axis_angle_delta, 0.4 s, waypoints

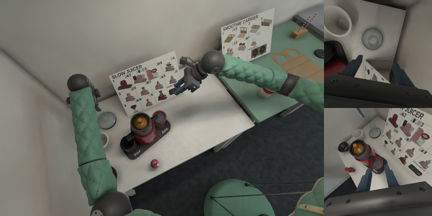R 777 51 338, 35 52 -77, 76 -64 -8, 34. L 1039 390 230, 16 -4 -99, 94 -31 16, 80. Base. Camera 454 347 972, 40 -25 -88, -61 -79 -5

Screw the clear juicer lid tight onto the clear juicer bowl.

right position: 0.1 -11.3 -0.7; rotation: -0.45 0.54 -0.71 13.2
left position: 0.3 2.3 -10.8; rotation: 0.25 0.94 -0.21 9.7
base: 0.0 0.0 0.0
